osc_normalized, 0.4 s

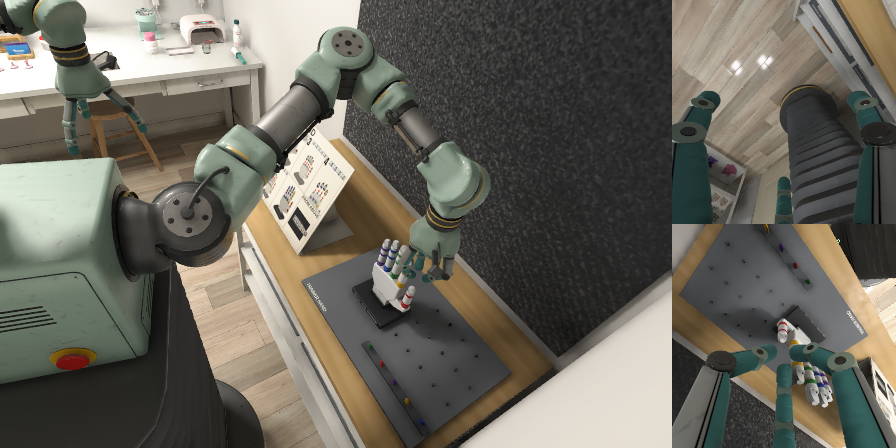R 46 -623 234, 0 0 -100, 84 54 -1, 17, tips 0 -18 146, 14 8 145, -14 8 145. L 482 -13 336, 0 0 -100, 0 -100 0, 142, tips 0 82 147, 71 -41 147, -71 -41 147. Base. Camera -326 -276 820, 65 -26 -71, -27 -96 11

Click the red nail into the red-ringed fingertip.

[-0.220, 0.186, -0.283, 0.007, 0.002, 0.641, 0.67, 0.000, 0.000, 0.000, 0.000, 0.000, 0.000, 0.000, 0.000, 0.000, 0.000, 0.002, 0.000, 0.000, 0.000, 0.000, -1.00, 0.000, 0.000, 0.000, 0.000, 0.000, 0.000, 0.000, 0.000, 0.000, 0.000, 0.000, 0.000]
